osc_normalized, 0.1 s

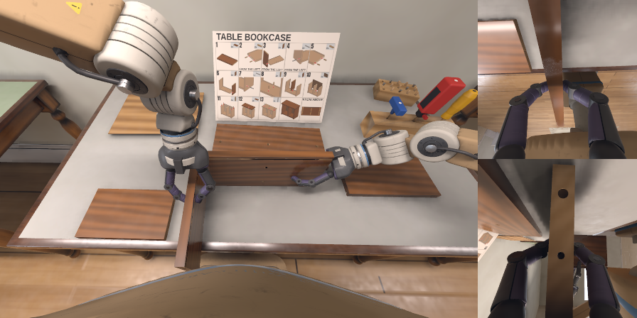R 373 -161 65, 0 85 -53, -100 0 0, 10, tips 0 -12 145, 0 15 146. L 263 106 140, -32 1 -95, -1 -100 -1, 11, tips 0 13 145, 0 -15 146. Base. Head 1 55. Camera 97 -1 539, 57 1 -82, 1 -100 0

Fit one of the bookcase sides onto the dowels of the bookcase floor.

[0.000, 0.000, 0.000, 0.000, 0.000, 0.000, 1.00, 0.000, 0.000, 0.000, 0.000, 0.000, 0.000, 0.000, 0.000, 0.000, 0.000, 0.000, 0.000, 0.76, 0.000, 0.012, 0.000, 0.000, -0.015, 0.001, 0.000, 0.000, 0.000, 0.000, 0.000]
